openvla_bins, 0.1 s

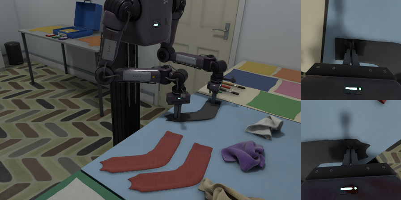R 137 77 1256, -2 90 44, -98 7 -18, 3. L 362 8 1408, -2 89 45, -41 40 -82, 4. Base. Camera 1425, 2 -90 -45

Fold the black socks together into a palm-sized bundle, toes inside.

127 128 128 128 128 128 0 129 128 129 128 128 128 11 128 128 128
